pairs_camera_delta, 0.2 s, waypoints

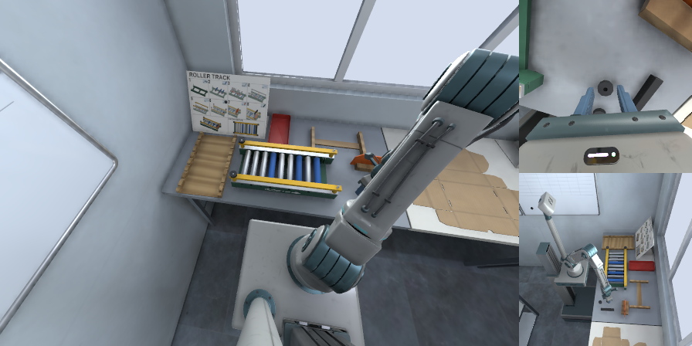R 461 77 770, 1 52 85, 93 -31 18, 42. Base. Camera 731, 0 -52 -85

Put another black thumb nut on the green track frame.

position x=+0 y=+8 z=+11 rotation rx=+0.1 ry=+0.0 rz=+0.0 | base forward=+0 left=+0 turn_left=+0.0
